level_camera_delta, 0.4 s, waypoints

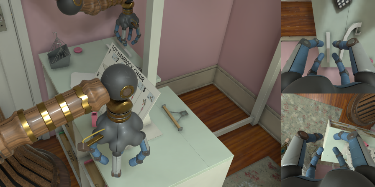R -27 707 534, 0 100 0, 3 0 100, 57, tips 0 -39 179, 38 0 178, 0 38 178, -38 0 178. L -33 946 1585, 1 100 0, -29 0 -96, 48, tips 0 34 179, 34 0 179, 0 -34 178, -34 0 179. Base. Camera 1038, 3 65 76, 100 -5 0

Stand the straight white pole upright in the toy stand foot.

R500500500t500500499i500500500m500500500r500500500 L497527509500499501499t500500500i500500500m500500500r500500500 B500500500
